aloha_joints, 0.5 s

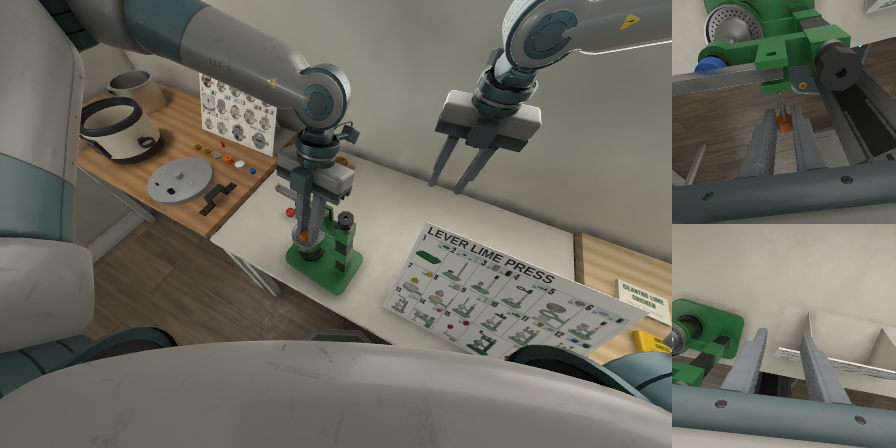R joints 129 44 -120 129 -69 73 96, 456 -215 352, 0 0 -100, -37 -93 0, 42. L joints 110 20 -106 126 -62 78 66, 359 71 292, -29 15 -95, -52 -86 2, 18. Torso joints 771. Base. Camera 125 1 702, 53 2 -85, 4 -100 0
[1.916, 0.344, -1.855, 2.198, -1.074, 1.360, 1.149, 0.14, 2.254, 0.776, -2.098, 2.257, -1.209, 1.273, 1.673, 0.33, 0.771, 0.000, 0.000, 0.000]

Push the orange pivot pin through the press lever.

[1.913, 0.342, -1.855, 2.185, -1.075, 1.365, 1.139, 0.00, 2.254, 0.776, -2.098, 2.257, -1.209, 1.273, 1.673, 0.33, 0.771, 0.000, 0.000, 0.000]
